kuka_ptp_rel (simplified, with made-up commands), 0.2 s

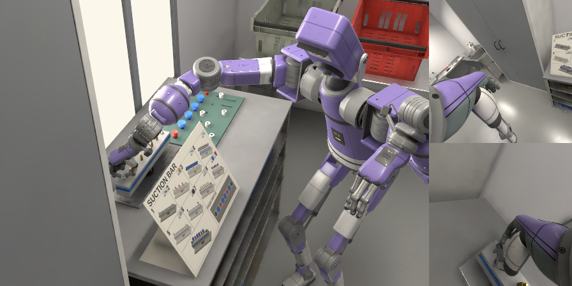R joints 121 40 -110 60 66 -55 67, 699 -362 888, 0 0 -100, 83 -56 0, 4, tips 17 32 107, 18 59 107, 6 44 65, -10 42 57. L joints 113 69 -26 103 80 -115 23, 434 388 1221, 0 0 -100, -100 0 0, 96, tips 15 12 123, 21 -106 124, 4 -106 125, -13 -107 122. Torso joints 395. Base. Camera 1219 835 2033, -48 -63 -62, -79 61 0

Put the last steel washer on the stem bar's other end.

R: PTP_REL {A1 -0.64, A2 -0.22, A3 0.08, A4 -0.49, A5 -0.22, A6 0.47, A7 0.11}
R: GRIP(0.0)
